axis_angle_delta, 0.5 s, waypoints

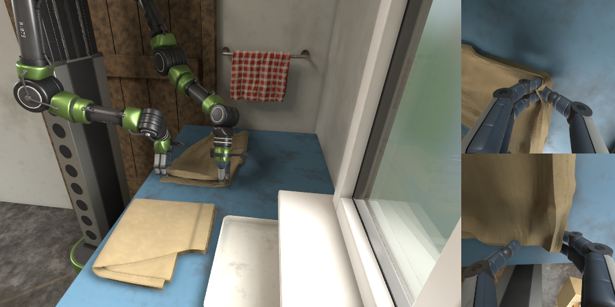R 311 -68 31, -1 4 -100, 20 -98 -4, 57, tips 0 -38 145, 12 37 147, -12 37 146. L 538 -49 30, -5 24 -97, 19 -95 -25, 0, tips 0 8 143, 12 -3 146, -12 -2 146. Base. Camera 831 -845 597, -28 83 -48, 94 33 2

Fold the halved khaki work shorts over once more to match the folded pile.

right position: 0.1 -0.3 0.0; gripper: 5.6; thumb: 0.0 0.0 0.0; index: 0.0 0.0 0.0; middle: 0.0 0.0 0.0
left position: 0.0 0.0 0.0; thumb: 0.0 -2.6 -1.6; index: 0.0 2.3 -1.4; middle: 0.0 2.4 -1.4
